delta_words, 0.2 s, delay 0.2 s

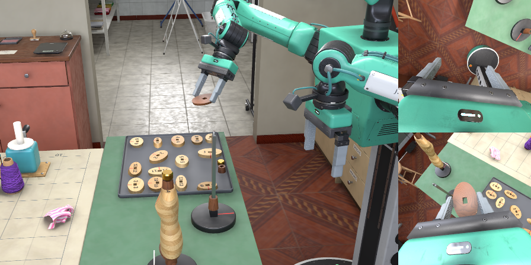R 13 530 1344, -43 77 -48, -75 -1 66, 58. L 256 487 879, 0 100 0, -26 0 97, 110. Base. Camera 1714, 0 44 90, 100 1 0

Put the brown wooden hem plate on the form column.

R right 12 down 3 near 77 ccw 25 close 18 L right 0 B500500500
